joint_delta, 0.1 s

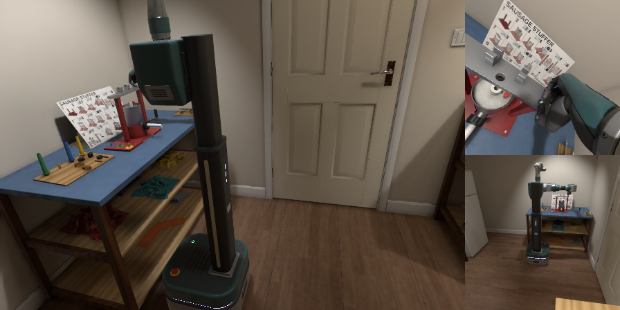R joints 86 85 -86 92 85 -54 9, 534 -471 1040, -1 1 -100, 100 0 -1, 5, tips 17 32 106, 18 60 108, 7 45 65, -10 43 57, -21 41 52. Torso joints 740. Base. Camera -514 967 1349, 29 -86 -43, -96 -29 -7

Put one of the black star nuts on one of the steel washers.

R500500500500500500500506t500497500i499505500m500500505r500498504l500498503 B500500500
